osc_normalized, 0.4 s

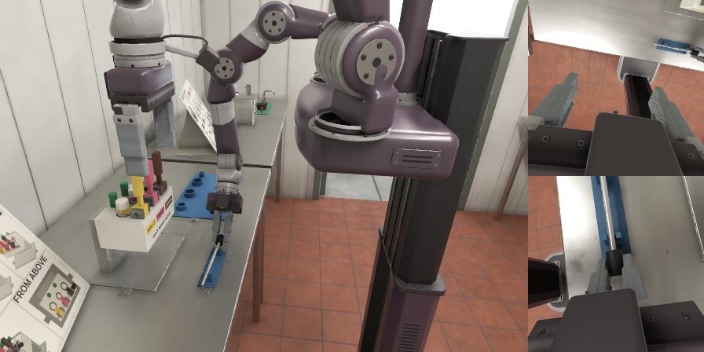R 343 -45 32, 0 64 -77, 100 -1 -1, 20. L 349 299 427, 0 -1 -100, 0 -100 1, 94. Base. Camera 135 756 624, 10 -89 -44, -99 -12 2

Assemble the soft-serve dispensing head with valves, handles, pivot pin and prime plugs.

[0.015, -0.029, 0.095, 0.000, 0.000, 0.000, 1.00, 0.000, 0.000, 0.000, 0.000, 0.000, 0.000, -1.00, 0.000, 0.000, 0.000]
